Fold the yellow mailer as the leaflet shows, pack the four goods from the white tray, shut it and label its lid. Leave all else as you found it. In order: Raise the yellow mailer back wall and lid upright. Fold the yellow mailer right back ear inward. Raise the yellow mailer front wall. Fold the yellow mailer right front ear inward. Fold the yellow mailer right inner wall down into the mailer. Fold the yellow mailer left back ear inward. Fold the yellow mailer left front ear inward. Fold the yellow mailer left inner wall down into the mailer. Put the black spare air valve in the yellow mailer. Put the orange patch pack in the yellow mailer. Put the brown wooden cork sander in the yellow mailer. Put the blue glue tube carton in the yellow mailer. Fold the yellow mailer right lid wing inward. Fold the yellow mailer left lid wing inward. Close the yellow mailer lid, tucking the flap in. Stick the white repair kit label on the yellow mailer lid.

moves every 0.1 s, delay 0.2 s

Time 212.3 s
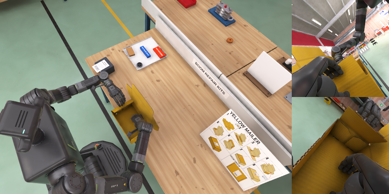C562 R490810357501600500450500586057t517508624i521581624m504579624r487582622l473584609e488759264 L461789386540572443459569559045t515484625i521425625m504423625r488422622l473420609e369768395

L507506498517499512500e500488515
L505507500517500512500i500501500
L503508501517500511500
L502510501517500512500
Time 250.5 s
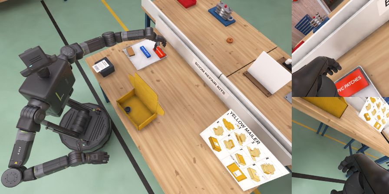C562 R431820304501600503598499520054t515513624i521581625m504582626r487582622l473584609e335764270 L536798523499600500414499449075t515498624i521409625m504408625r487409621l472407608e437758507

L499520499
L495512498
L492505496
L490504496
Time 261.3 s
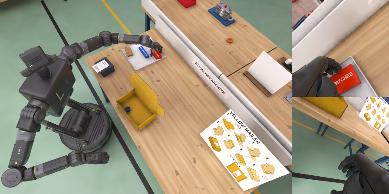C562 R431820304500600503598499520054t515513624i521581625m504582626r487582622l473584609e335764270 L528807519500600500414500450074t515498625i521408626m504408625r487408621l473410609e428762515

L501507502
L500506499500501500500
hold
hold
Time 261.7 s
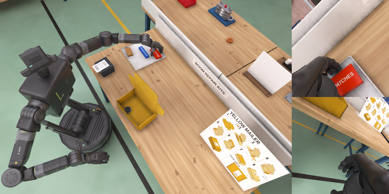C562 R431820304500600503598499520054t515513624i521581625m504582626r487582622l473584609e335764270 L529809520500600500410500457074t515498625i521408626m504409625r487408621l473410609e428763515

hold
L499501500t500498500i500501500m500503500r500503500l499502500
L499500500t500495500i500504500m500505500r500506500l499504500
Ll499503500
Lt500495500i500504500m500505501r500505500l499500499
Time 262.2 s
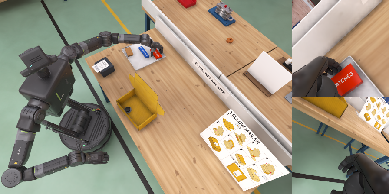C562 R431820304501600503598499520054t515513624i521581625m504582626r487582622l473584609e335764270 L529809520500600501409501458073t515497624i521409626m504409625r487410621l473413610e428763515

Lt500495500i500504500m500505500r500505500l499497498
Li500504500m500505500r500505500l499497498
Lt500496500i500504500m500505500r500505500l499492498
L499499500t500495500i500504500m500505500r500505500
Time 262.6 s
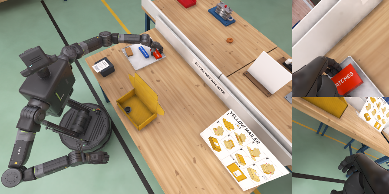C562 R431820304500600503598499520054t515513624i521581625m504582626r487582622l473584609e335764270 L529809520500600501409500458062t515491624i521414626m504415625r487417621l473418611e428763515

L499495500i500504500m500505500r500505500
L499489500t500501500i500504500m500505500r501500500
L499478500i500505500m500499500r500499500
L499469500t499500500i500505500
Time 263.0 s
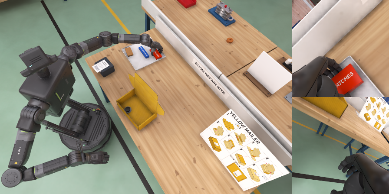C562 R431820304500600503598499520054t515513624i521581625m504582626r487582622l473584609e335764270 L529809520500600500409500458056t516489625i521418626m504420625r487421621l472410609e428762515

L500459499i501500500m500501500
L499457499t500494500i500501500m500503500r500501500
L499469500t501489499i500503499m500504499
Lt501487499i500506499m500504499
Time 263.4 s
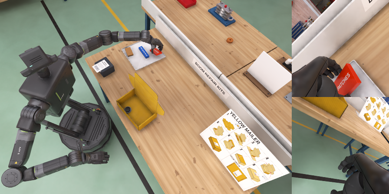C562 R431820304500600503598499520054t515513624i521581625m504582626r487582622l473584609e335764270 L529796520500600500409500458056t515491624i521420626m504420625r487420621l472410609e429758515

Lt500489499i500507499m500505499r500501500
Lt499499501i500503501m500504501r500505500l500504500
Lt499499501i500503501m500504501
Lt500499501i500504501m500504501r500505500l500504500
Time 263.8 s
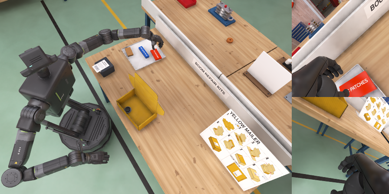C562 R431820304500600503598499520054t515513624i521581625m504582626r487582622l473584609e335764270 L529791520500600500409500458036t516477624i521427625m504426624r487422621l472410609e429757515

Lt500496500i500506500m500505500r500505500l500505500
Lt500496500i500507500m500505500r500505500l500505500
Lt500495500i500507500m500505500r500505500l500505500
Lt500496500i500506500m500505500r500505500l500505500
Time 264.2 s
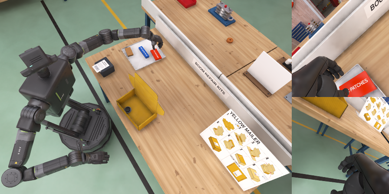C562 R431820304500600503598499520054t515513624i521581625m504582626r487582622l473584609e335764270 L529791520500600500409500458030t515476625i521432626m504431625r487428622l472417609e429757515

Lt500495500i500507500m500505500r500505500l500505500
Lt500495500i500507500m500505500r500505500l500505500
Lt500495500i500507500m500505500r500505500l500505500
Lt500495500i500507500m500505500r500505500l500505500
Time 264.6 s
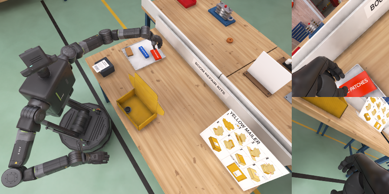C562 R431820304500600503598499520054t515513624i521581625m504582626r487582622l473584609e335764270 L529791520500600500409500458018t515471625i521440626m504437625r487435622l472423609e429757515

Lt500495500i500507500m500505500r500505500l500505500
Lt500495500m500505500r500505500l500505500
Lt500498500i500500499m500501500r500502500l500510500
L499500499500501500500t500505500i500487501m500493500r500495500l501504500
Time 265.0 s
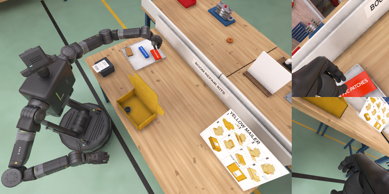C562 R431820304500600503598499520054t515513624i521581625m504582626r487582622l473584609e335764270 L529791520500600500409500458004t515465625i521448626m504443626r487441622l472430609e429757515

L500503497500502500500t500512500i501483501m500486500r500490500l501496500
L500506496500503500500t500516500i500480500m500483500r500485500l500489500
L500506496500503500500t500518500i500480499m500482500r500483500l500487500
L500506496500503500500t500518500i500480499m500483500r500481500l500482500
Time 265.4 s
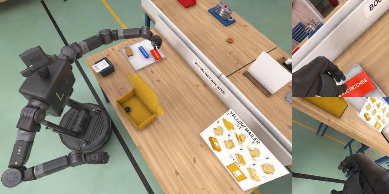C562 R431820304500600503598499520054t515513624i521581625m504582626r487582622l473584609e335764270 L529792520500600500409500459020t515471625i521438626m504435626r487435622l473432609e429758515

L500506496500503499500t500518499i500481499m500482499r500481500l501484499
L500507495500504500500t500513499i500487499l501489499
L500507496500503500500m500493500
L500510496499502500500l500497499
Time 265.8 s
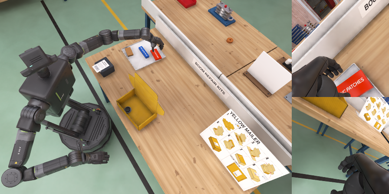C562 R431820304500600503598499520054t515513624i521581625m504582626r487582622l473584609e335764270 L529795518500600501407500463065t515493625i521413626m504412625r487412622l473411609e429759515

L500514498499502500500
L500518499l499498499
L499520499
L499519499
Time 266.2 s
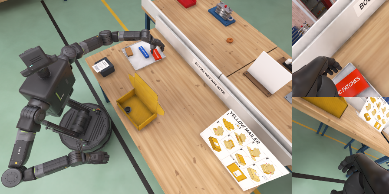C562 R431820304500600503598499520054t515513624i521581625m504582626r487582622l473584609e335764270 L529800517500600500406499467074t515498624i521409625m504408625r487408622l473408608e428761515

L499516500
L499512500
L499510500
L499505500
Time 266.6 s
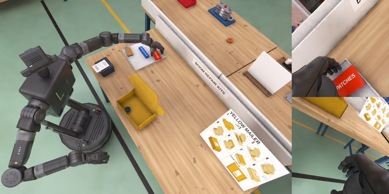C562 R431820304500600503598499520054t515513624i521581625m504582626r487582622l473584609e335764270 L529808517499600500406499467074t515498624i521409625m504408625r487408622l472407607e428763514

L499503500
hold
hold
L499501500t500494500i500506500m500504500r500504500l501509502
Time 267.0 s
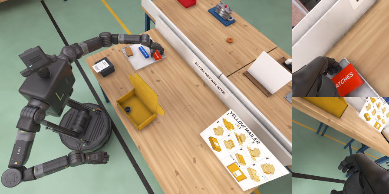C562 R431820304501600503598499520054t515513624i521581625m504582626r487582622l473584609e335764270 L530809517501600500406500467074t515498624i521409625m504409625r487408622l472407607e428764514

L499500500t500493500i500507500m500505500r500505500l501511502
Lt500493500i500507500l500509501
Lt500494500i500506500m500505500r500505500l500505500
Lt500494500i500506500m500505500r500505500l500505500
L499500500500500500500i500506500r500505500l500505500
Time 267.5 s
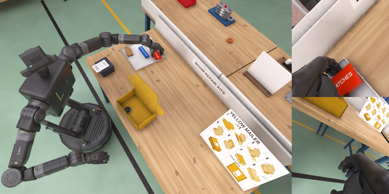C562 R431820304500600503598499520054t515513624i521581625m504582626r487582622l473584609e335764270 L530809517500600500406500467062t515491624i521416625m504412625r487413622l473418609e428764514

Lt500501500i500500501m500505500r500505500l500505500
Lm500505500r500505500l500505500
Lr500505500l500505500
Lm500504501r500505500l500505500
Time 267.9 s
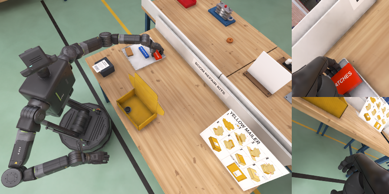C562 R431820304501600503598499520054t515513624i521581625m504582626r487582622l473584609e335764270 L530809517501600500406500467057t515490624i521418626m504418625r487419622l473424609e428764514

Lm500504500r500505500l500505500
Lm500505500r501500500l500505500
Lt499496500i500501499m500500499r500501500l500494500
L499499501t500491500i500503499
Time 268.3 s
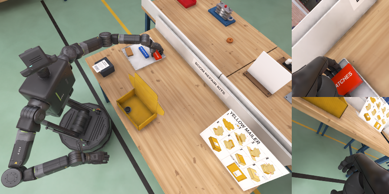C562 R431820304501600503598499520054t515513624i521581625m504582626r487582622l473584609e335764270 L530809517501600500406501467057t516492624i521419626m504422625r487424622l472430609e428764514

L499497501t500487500i500505500m500501500
L499493500t500486499i500506500m500504500r500502499
L499488500t500488499r501503499
L500480500t500488499i500507499m500506499l500501500
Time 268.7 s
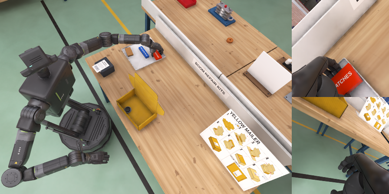C562 R431820304500600503598499520054t515513624i521581625m504582626r487582622l473584609e335764270 L529809517500600500406500467054t516489624i521419625m504421625r487423622l472424609e428764514

L500472500
L499465499m500505499
L499460499
L499467499
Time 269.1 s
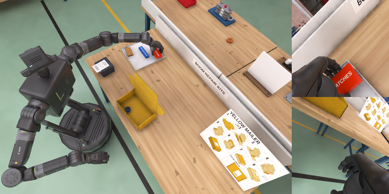C562 R431820304500600503598499520054t515513624i521581625m504582626r487582622l473584609e335764270 L530801517500600500406500467053t516489624i521420625m504422625r488423622l472424609e428761515

L499481500
hold
hold
hold
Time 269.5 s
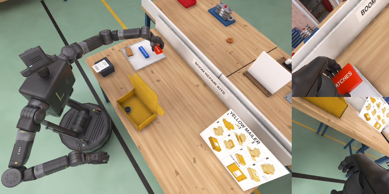C562 R431820304500600503598499520054t515513624i521581625m504582626r487582622l473584609e335764270 L529791517500600500406500467053t516489624i521420625m504422625r488424622l472424609e429758515

R499497500 L499496499
R499492500e499495501 L499491499e500494498
R499485500e499489502 L499483500e500490495
R499478499500500499500e498485503 L499476500t499487499r500502500e500484493
R499474500e498482502 L498473500e501482492
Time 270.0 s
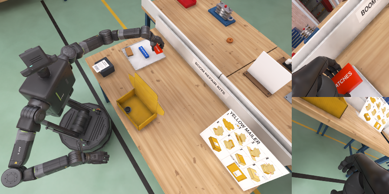C562 R432818304500600503598499520054t515513624i521581625m504582626r487582622l473584609e334762270 L530789517500600500406500467053t516489624i521420625m504422625r488424622l472424609e429756514

R499471500e499480502 L499470499e501480492
R500475500e499482502 L499474500e501481493
R499478500e499484503 L500478499e500482494
R500480500e499485503 L499480500e500482495
